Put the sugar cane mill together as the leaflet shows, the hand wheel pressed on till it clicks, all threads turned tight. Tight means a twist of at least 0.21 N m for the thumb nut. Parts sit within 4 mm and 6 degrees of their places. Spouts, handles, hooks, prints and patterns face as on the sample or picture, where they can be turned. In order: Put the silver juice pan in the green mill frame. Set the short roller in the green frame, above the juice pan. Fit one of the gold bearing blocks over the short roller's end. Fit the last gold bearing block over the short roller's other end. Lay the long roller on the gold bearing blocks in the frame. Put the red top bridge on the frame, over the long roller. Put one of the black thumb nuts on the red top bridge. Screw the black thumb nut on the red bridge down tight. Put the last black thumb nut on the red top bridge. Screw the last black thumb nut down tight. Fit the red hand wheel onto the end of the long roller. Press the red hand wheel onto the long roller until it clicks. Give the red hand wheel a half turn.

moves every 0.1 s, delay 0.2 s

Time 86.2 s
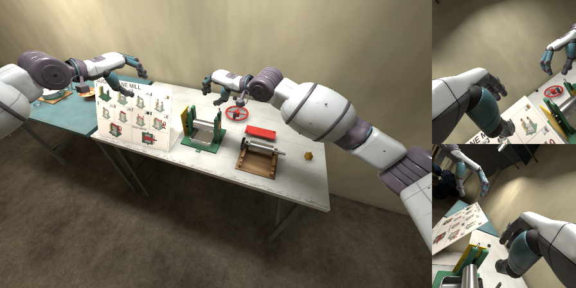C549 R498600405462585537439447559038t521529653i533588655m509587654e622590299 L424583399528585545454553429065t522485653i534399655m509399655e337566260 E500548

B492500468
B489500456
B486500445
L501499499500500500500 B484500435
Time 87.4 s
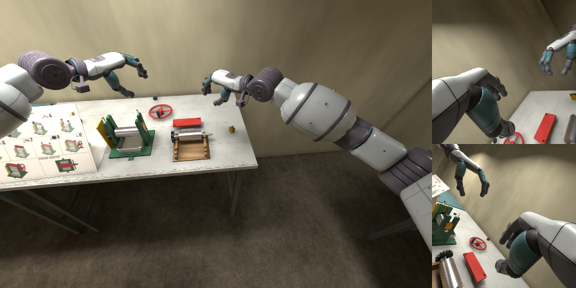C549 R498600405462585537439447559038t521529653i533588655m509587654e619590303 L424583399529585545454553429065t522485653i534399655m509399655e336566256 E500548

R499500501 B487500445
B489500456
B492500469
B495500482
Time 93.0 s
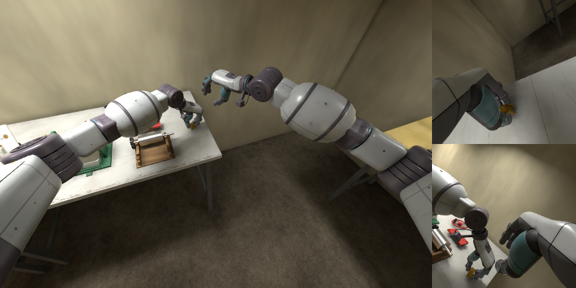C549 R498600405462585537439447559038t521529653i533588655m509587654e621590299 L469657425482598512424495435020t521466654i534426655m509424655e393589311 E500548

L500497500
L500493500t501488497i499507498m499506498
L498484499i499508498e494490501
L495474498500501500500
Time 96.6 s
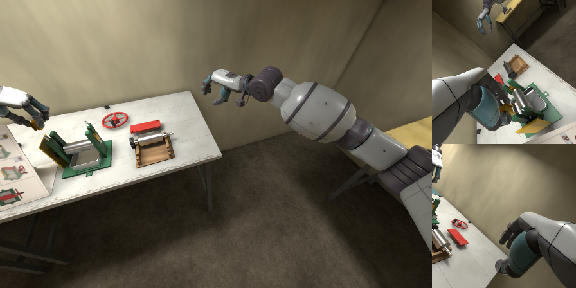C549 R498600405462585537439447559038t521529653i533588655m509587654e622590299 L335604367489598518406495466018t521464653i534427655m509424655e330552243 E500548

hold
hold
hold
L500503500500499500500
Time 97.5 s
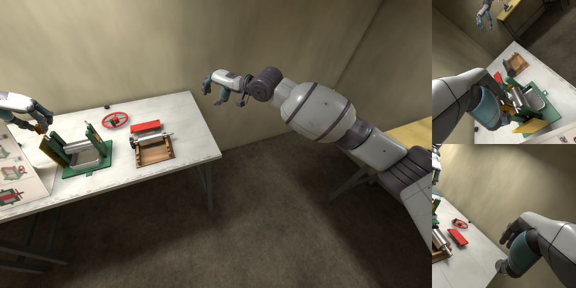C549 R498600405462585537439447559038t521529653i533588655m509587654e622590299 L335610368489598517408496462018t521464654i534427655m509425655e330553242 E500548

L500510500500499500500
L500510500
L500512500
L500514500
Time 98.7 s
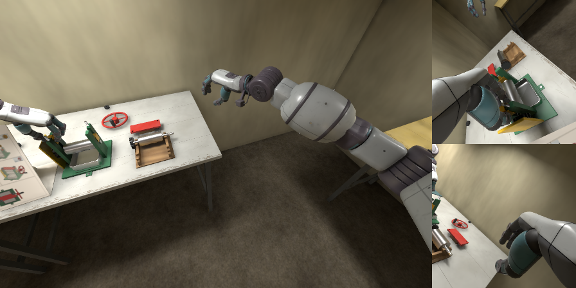C549 R498600405462585537439447559038t521529653i533588655m509587654e621590299 L336624368480597514410487458018t522464654i534427655m509425655e330556243 E500548

L501511500497500507500
L500511500497500506500i499506498m500503499
L500512500498500504500
L500512499499500503500
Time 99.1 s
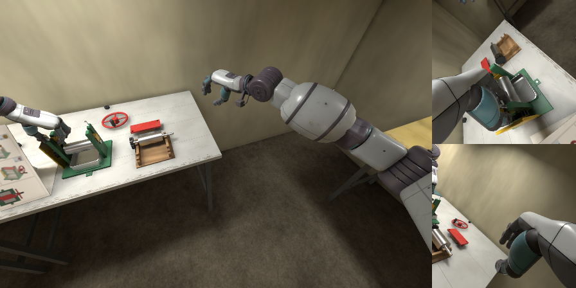C549 R498600405462585537439447559038t521529653i533588655m509587654e621590299 L336627369468594510412474459018t522466654i534428654m509426654e331557246 E500548

L499511499
L499509499
L499507499
hold
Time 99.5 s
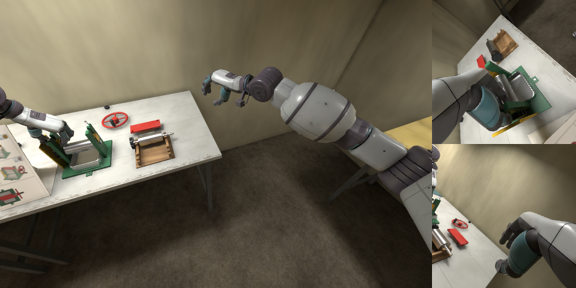C549 R498600405462585537439447559038t521529653i533588655m509587654e621590299 L336631369465593509413471459019t522466654i534428654m509426654e331558246 E500548

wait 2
Lt501500500i500497500m501497500
Lt501500500
Lt500499500i499497500
Li500497500m500497500
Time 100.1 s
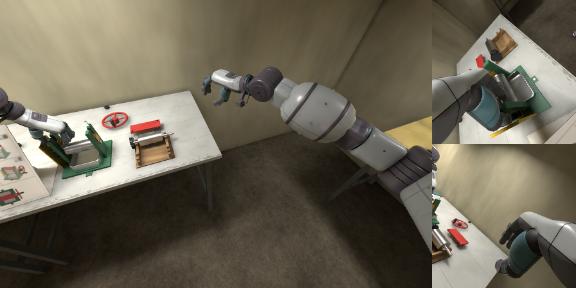C549 R498600405462585537439447559038t521529653i533588655m509587654e621590299 L336632368465593509413471459019t522466654i533427654m509426654e331558246 E500548

Lt501500500m500497500
Lt501500500i501497500m500497500
Li502497500m500497500
Li502496500
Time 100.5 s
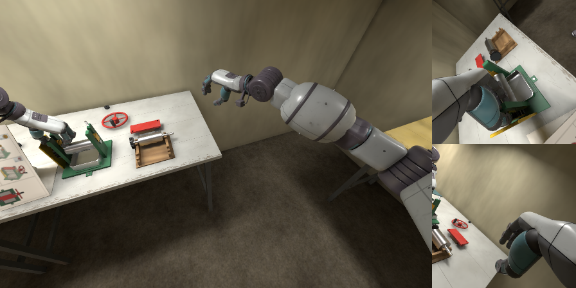C549 R498600405462585537439447559038t521529653i533588655m509587654e621590299 L336632368464593509414470459022t521466654i533425653m510422654e331558246 E500548

Li502495501
Li502494502
Li501494502
Li500494502
L499502500
L499500500i499494502
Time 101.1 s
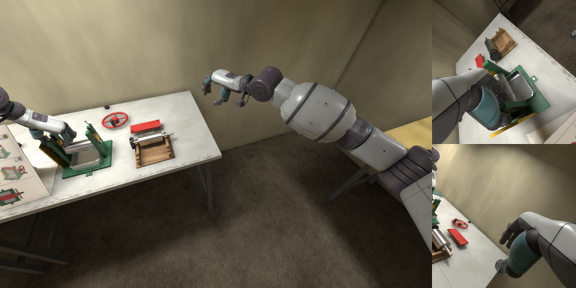C549 R498600405462585537439447559038t521529653i533588655m509587654e621590299 L336632368464593509414470459024t521466654i535423653m510419654e331558246 E500548

L499495500
L499487501i500494502e499493499
L499477501i501495501
L501470500t499500500i500500499m499500500
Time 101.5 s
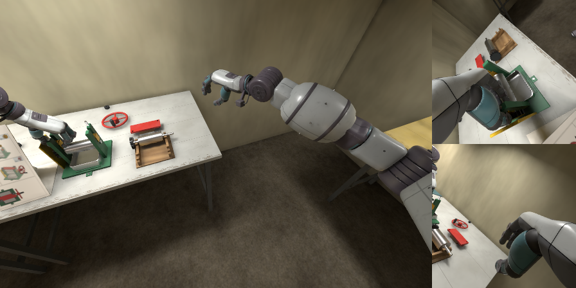C549 R498600405462585537439447559038t521529653i533588655m509587654e621590299 L336631368464593509413470460025t521466654i533421654m510419654e331558246 E500548

L501468499i500502499
L501467500i499503499m499500500
L500468501i498502500m499500501
L500474500m499500501
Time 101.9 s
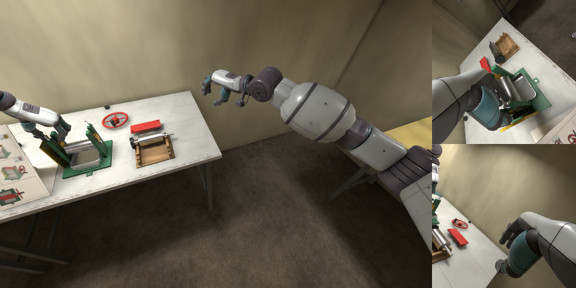C549 R498600405462585537439447559038t521529653i533588655m509587654e621590299 L336619368464593509413471460027t521466654i534418654m509419654e331554246 E500548

L499481500m499500500
L500489500i498500500m499501500
Lm499500500
L500499500m499500500
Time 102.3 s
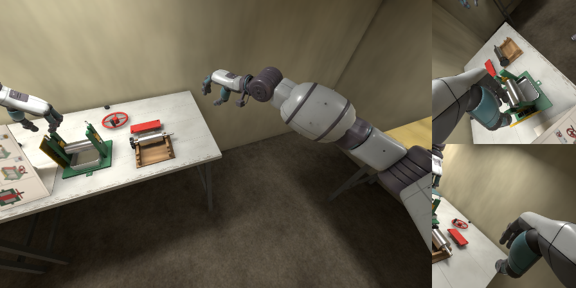C549 R498600405462585537439447559038t521529653i533588655m509587654e621590299 L336610368464593509413471460026t521466654i532420654m508419654e331553246 E500548

Lm499500500
Lm499500500
Lt500501500i501499500
Lt500499499i502499500m502499500
Lt500501499i503497500m502498500
Lt500504499i502494500m502494500
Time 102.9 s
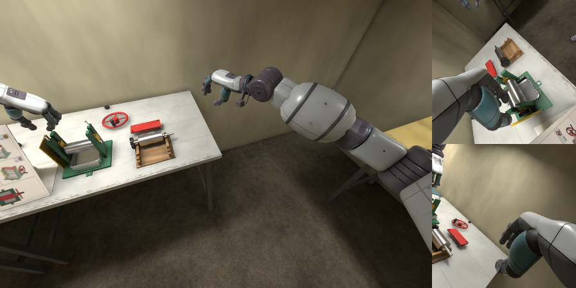C549 R498600405462585537439447559038t521529653i533588655m509587654e621590299 L336609368464593509413471460026t521466654i530419654m506419654e331553246 E500548

Lt500507500i501491500m501491500
Lt501510500i501489500m501489500
Lt501511500i501489500m501489500
Lt500511500i500489500m500489500
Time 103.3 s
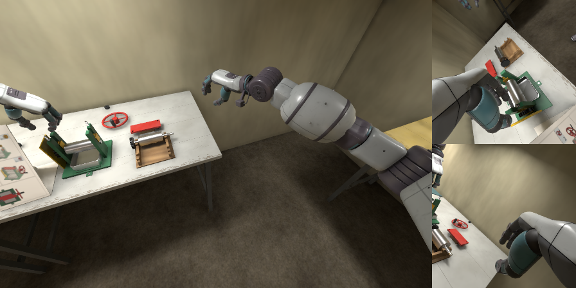C549 R498600405462585537439447559038t521529653i533588655m509587654e621590299 L336609368464593509413471460039t521471653i533412654m509412654e331553246 E500548

Lt500511500i500489500m500489500
Lt500511500i500489500m500489500
Lt500512500i500489500m500489500
Lt500512500i500489500m500489500
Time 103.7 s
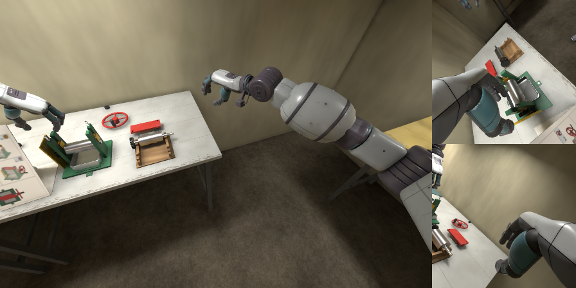C549 R498600405462585537439447559038t521529653i533588655m509587654e621590299 L336609368464593509413471460066t521484653i534398655m509398654e331553246 E500548

L501499501500499500500t501500500i500501500m500501500
L503496501501498499500t500499500i500501500m500501500
L509494502503496498500t500502500i500498500m500498500
L516493502504493497500t500507500i500493500m500493500
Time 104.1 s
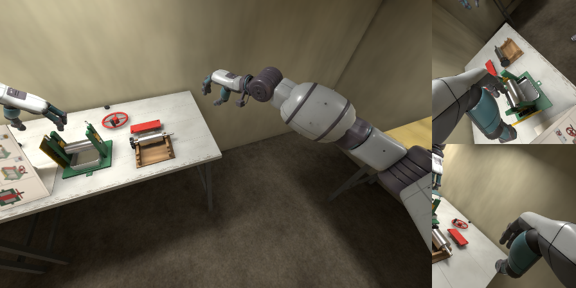C549 R498600405462585537439447559038t521529653i533588655m509587654e621590299 L336609369465593509414471459083t522493653i534390655m509390655e331553246 E500548

L525496504506489495500i500495500
L533498506508486494500m500498500
L539500507509485493500
L542500507510484493500
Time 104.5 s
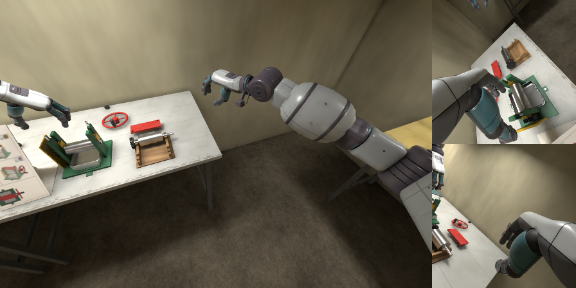C549 R498600405462585537439447559038t521529653i533588655m509587654e621590299 L344607370468594511418478447093t521498653i534385655m509384655e330551242 E500548

L543501507510484492500
L543500507510484492500
L541501508510484492500
L541503508510483493500
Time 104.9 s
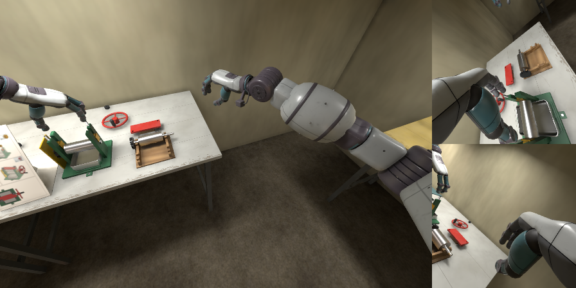C549 R498600405462585537439447559038t521529653i533588655m509587654e621590299 L361606373474595516431494428094t522499653i534385655m509385655e329551238 E500548

L541506507510483493500e500500500
L540509506510484493500
L538510506510484493500
L537515506510484492500
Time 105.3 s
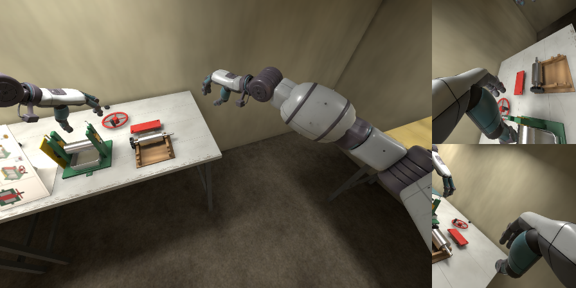C549 R498601405462585537439447559038t521529653i533588655m509587654e621590299 L377608376479595523450510414094t522499653i534385655m509385655e329551238 E500548

L536516506510484492500
L534519506510484493500
L532522505510483493500
L532525505510483493500
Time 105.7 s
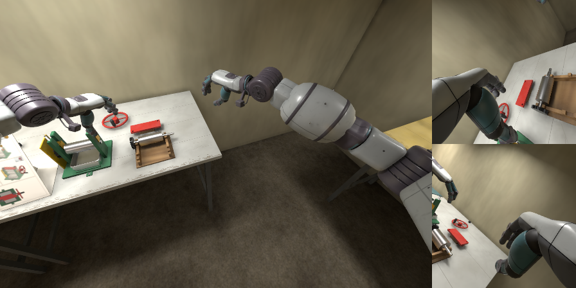C549 R498601405462585537439447559038t521529653i533588655m509587654e621590299 L390613378483594530469524408094t522499653i534385655m509385655e330556241 E500548

L530527505510483493500
L529530505510483494500
L527533505510483494500e518543521
L526535504510484494500
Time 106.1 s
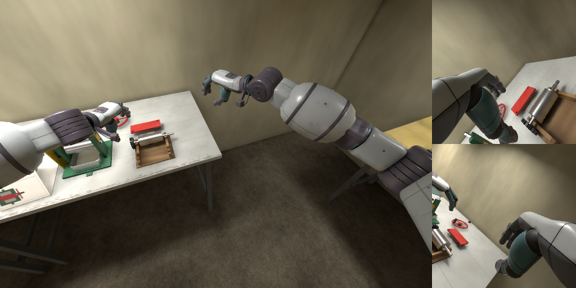C549 R498601405462585537439447559038t521529653i533588655m509587654e621590299 L404623381485591540497540408094t522499653i534385655m509385655e335572250 E500548

L523533504509485494500
L520529503507487495500
L515521502505490497500
L510515501504493498500
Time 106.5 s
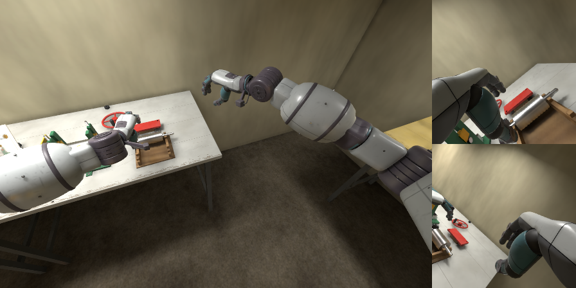C550 R498600405462585537439447559038t521529653i533588655m509587654e621590299 L413634382484587547518549415094t522499653i534385655m509385655e342585255 E500548

L505508501
hold
hold
hold
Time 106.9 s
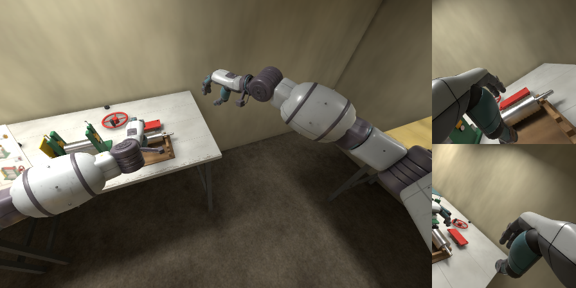C549 R498600405462585537439447559038t521529653i533588655m509587654e621590299 L418641383482585550528553420094t522499653i534385655m509385655e348595258 E500548

L501504503t500497500i500503500m500503500
L502508508t500496500i500505500m500505500
L503514513t500496500m500505500
L503517517t500496500i500505500m500505500e510509511
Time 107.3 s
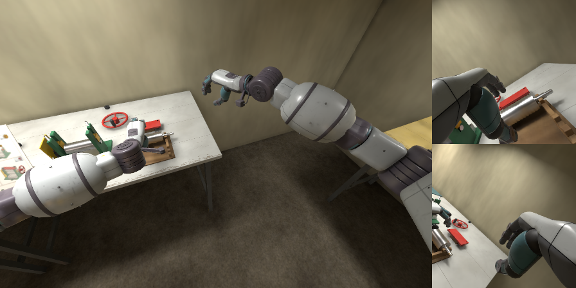C549 R498600405462585537439447559038t521529653i533588655m509587654e621590299 L418642384482585550528553420091t522498653i534386655m509386655e348596259 E500548

L503518516t500496500i500505500m500505500
L500516513t500496500i500505500m500505500
L498515509t500496500i500505500m500505500
L497514508t500496500i500505500m500505500
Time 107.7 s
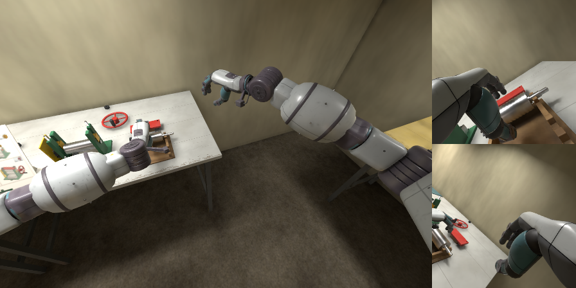C550 R498600405462585537439447559038t521529653i533588655m509587654e621590299 L419649390482585550528553420079t522492653i534393655m509393655e353600262 E500548

L497512507t500496500i500505500m500505500
L498510506t500496500i500505500m500505500
L499506503t499496500i500505500m500505500
Lt500496500i500505500m500505500
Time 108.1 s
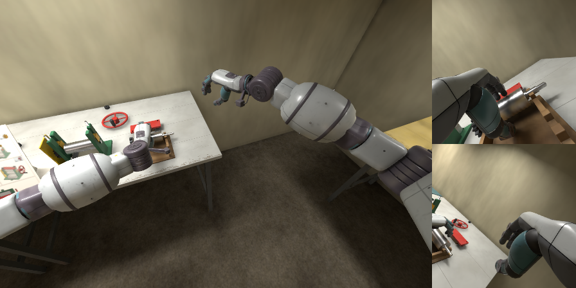C549 R498600405462585537439447559038t521529653i533588655m509587654e621590299 L418653393482585550528553420068t522488653i534399655m509399655e354602263 E500548

Lt500496500i500505500m500505500
Lt500496500i500505500m500505500
Lt500496500i500505500m500505500
Lt500497500i500505500m500505500
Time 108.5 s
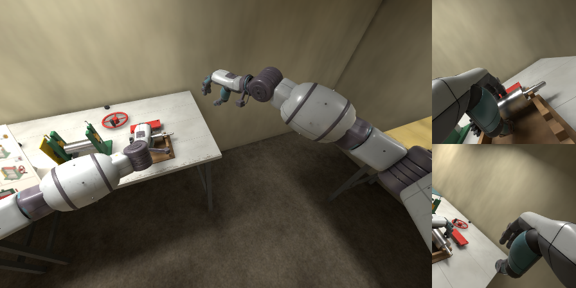C549 R498600405462585537439447559038t521529653i533588655m509587654e621590299 L418654394483585549528552420054t522480653i534405655m509406655e354602263 E500548

Lt500496500i500501500m500501500
Lt500496500i500499500m500499500
Lt500496500i500499500
Lt500496500
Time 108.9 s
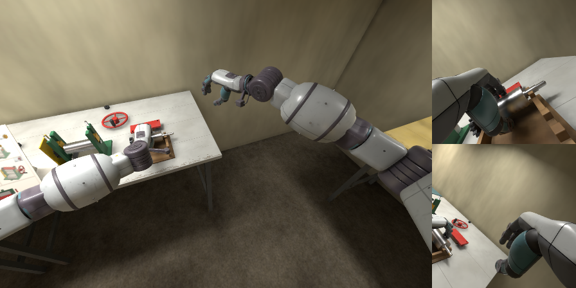C549 R498600405462585537439447559038t521529653i533588655m509587654e621590299 L418654394482585550528553420049t522476653i534407655m509407655e355602263 E500548

Lt500496500
Lt500501500
Lt501487498i499508499m500508498
Lt502472493i499516497m499515495
Lt504461487i498521495m499520493
L500497500
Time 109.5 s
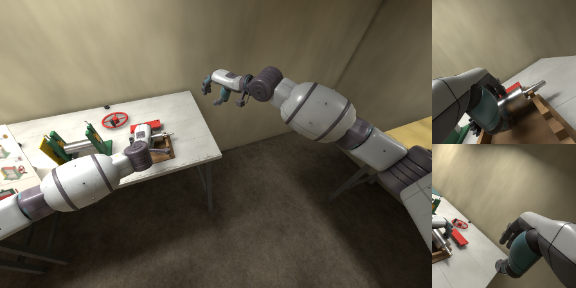C549 R498600405462585537439447559038t521529653i533588655m509587654e621590299 L418654394482585550528553420044t522472653i533408655m509408655e355602263 E500548

L500492500t504461487i498521495m499520494
L500483500
L500472500e494487503
L499458498e491482503
L497450496e489478501
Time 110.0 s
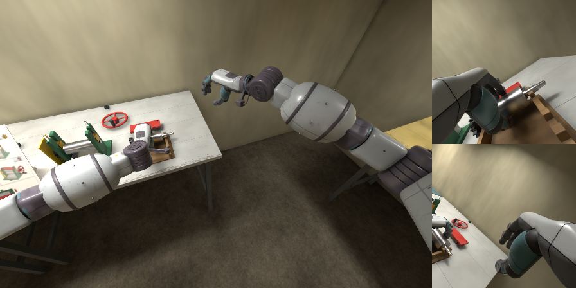C550 R498600405462585537439447559038t521529653i533588655m509587654e622590298 L418653393482585549528552419042t522473654i533411654m508411654e354601263 E500548

L493444493e486477498
L487440494e484473496
L483440493e482470494
L481441493e482468492
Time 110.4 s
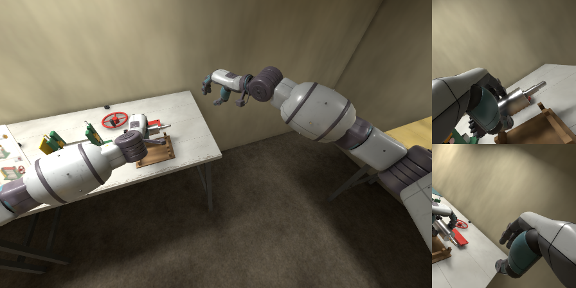C550 R498600405462585537439447559038t521529653i533588655m509587654e622590299 L417638393482585550528553420042t522474654i533411654m508412654e350595263 E500548

L480442492e483468491
L477443491e482467488
L471448489e481465482
L463455486e479463474
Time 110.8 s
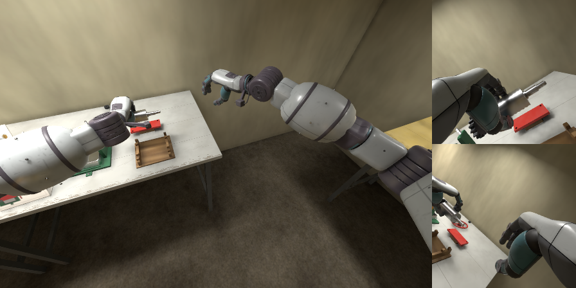C550 R498600405462585537439447559038t521529653i533588655m509587654e622590299 L408613391482585550528553420042t522474654i533411654m508412654e342580259 E500548

L455465485e479461467
L450477482e479461460
L447488482e483462460
L446498481500499500500e485463459
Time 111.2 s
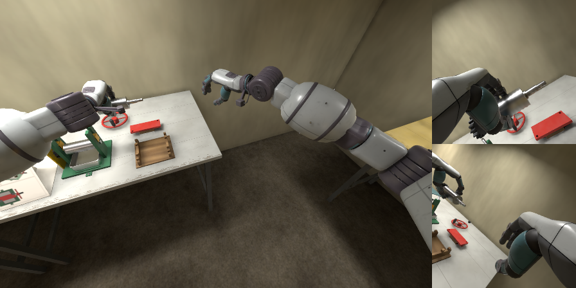C550 R498600405462585537439447559038t521529653i533588655m509587654e622590299 L395599387482585550528553420042t522474654i533411654m508412654e335569250 E500548

L446505482e489465463
L447507482
L448508483
L450508482
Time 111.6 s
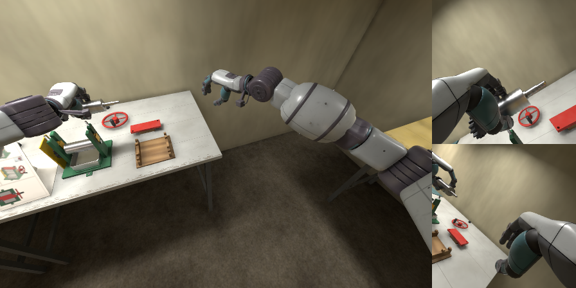C550 R498600405462585537439447559038t521529653i533588655m509587654e622590299 L373599381482585550528553420042t522474654i533411654m508412654e329555234 E500548

L457511485
L470515488
L485517493
L494512496
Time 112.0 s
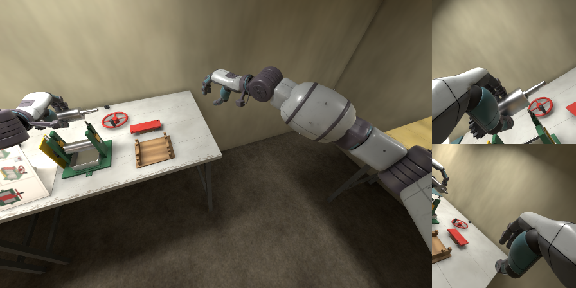C550 R498600405462585537439447559038t521529653i533588655m509587654e622590299 L353605375482585550528553420042t522474654i533411654m508412654e327543223 E500548

L500505498
hold
L502495497
hold
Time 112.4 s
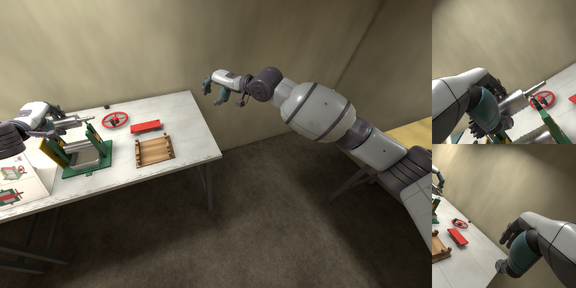C550 R498601405462585537439447559038t521529653i533588655m509587654e622590298 L349612374482585550528553420042t522474654i533411654m508412654e327543222 E500548

hold
hold
hold
L502493498
L502492497
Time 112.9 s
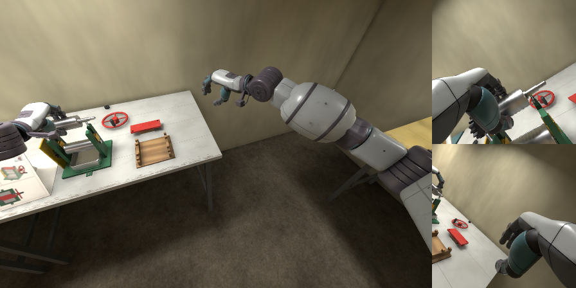C550 R498601405462585537439447559038t521529653i533588655m509587654e622590299 L349613374482585550529553420042t522474654i533411654m508412654e327543223 E500548

L502492497
hold
hold
L502497498
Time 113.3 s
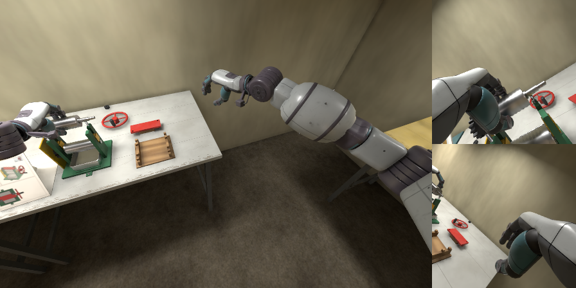C550 R498600405462585537439447559038t521529653i533588655m509587654e622590299 L349612374482585550529553420042t522474654i533411654m508412654e327543223 E500548

L502501497499501502500
L502507496499502503500
L501509496498502504500
L501508496498501504500
L502505497499501503500
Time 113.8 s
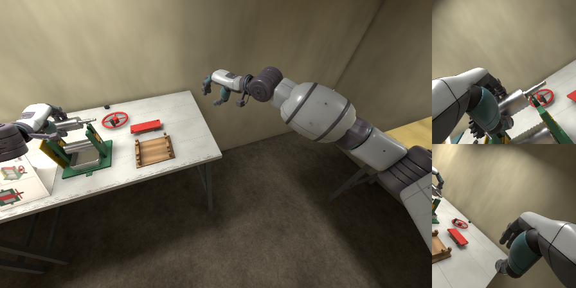C550 R498601405462585537439447559038t521529653i533588655m509587654e622590299 L349614373481585549526553419042t522474654i533411654m508412654e327544223 E500548

L502504497
L502504497
L502501498
L504499499
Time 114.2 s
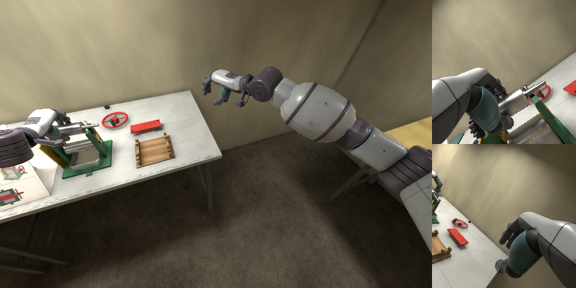C550 R498601405462585537439447559038t521529653i533588655m509587654e622590299 L349620373478585548523552418042t523474654i533411654m508412654e327546224 E500548

L503499498501500498500
L502501497501500495500
L501502497501500496500
L501501498501500498500
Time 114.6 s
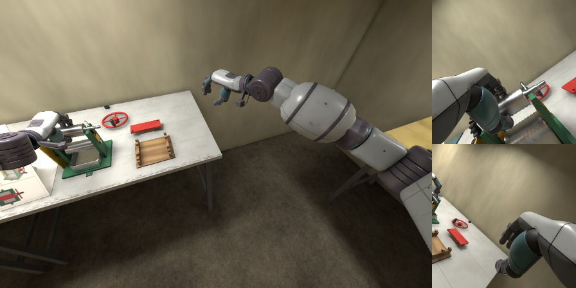C550 R498601405462585537439447559038t521529653i533588655m509587654e622590299 L349622373480585548524552418042t523474654i533411654m508412654e327547224 E500548

L501501498
L501503498501500499500
L501504498
L501504498
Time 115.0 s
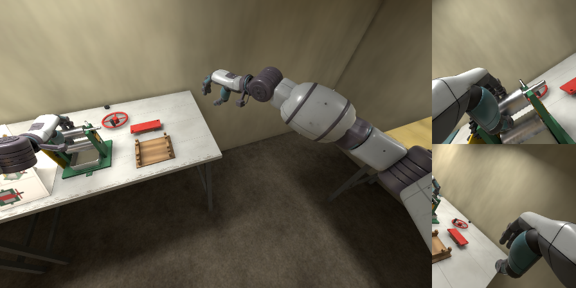C550 R498601405462585537439447559038t521529653i533588655m509587654e622590299 L349625373482585549526552419042t523474654i533411654m508412654e327548225 E500548

L501502498
L501500498
L501498498
hold
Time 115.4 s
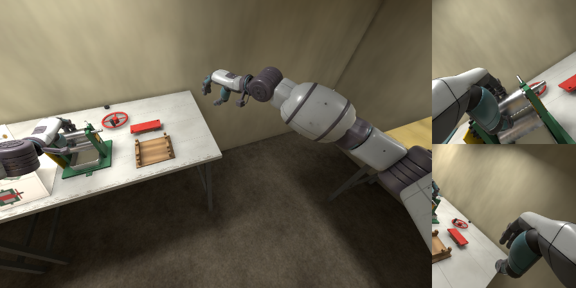C550 R498601405462585537439447559038t521529653i533588655m509587654e622590299 L349629373483585550526553419042t523474654i533411654m508412654e327549225 E500548

hold
hold
L501500499t502468491i499514497m500513496
Lt500489498i500505499m500505499
Lt500501500i500499500m499500500
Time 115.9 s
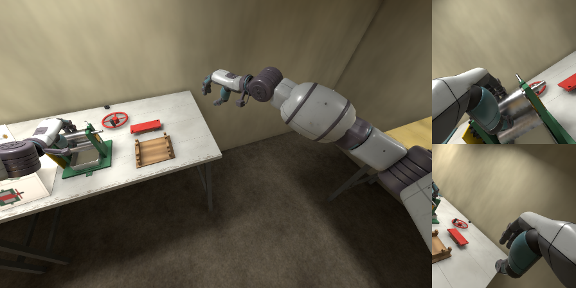C550 R498601405462585537439447559038t521529653i533588655m509587654e622590299 L349629373483585550526553419042t523474654i533411654m508412654e327550226 E500548

Lm500499500
L501499499i500499500
L501498498t500500499i500499500m500499500
L501495496t500502500i500497500m500497500
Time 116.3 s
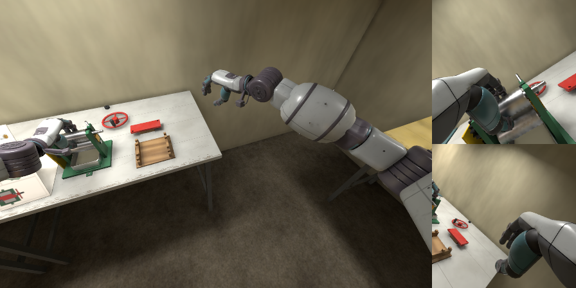C550 R498601405462585537439447559038t521529653i533588655m509587654e621590299 L349630373483585550526553419046t522476654i533409655m508410655e327550226 E500548

L502491494t500506500i500493500m500493500
L504482490t499509500i500489500m500489500
L506475486500500499500t499509500i500489500m501489500
L509466486499500499500t499508500i500490500m501490500
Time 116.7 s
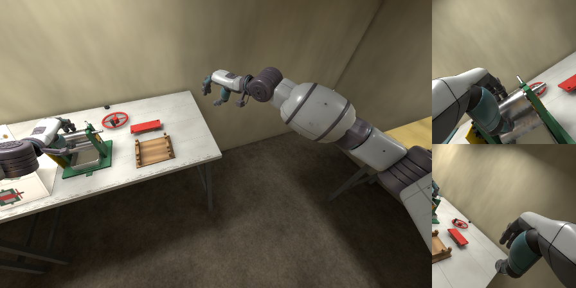C549 R498601405462585537439447559038t521529653i533588655m509587654e621590299 L349627372483585550526553419055t522480654i534404655m508405655e327548225 E500548

L514463490498500499500t500508500i500490500m500490500
L522463504496500499500t500510500i500490500m500489500
L528468519494500498500t500511500i500489500m500489500
L533474534492500497500t500511500i500489500m500489500
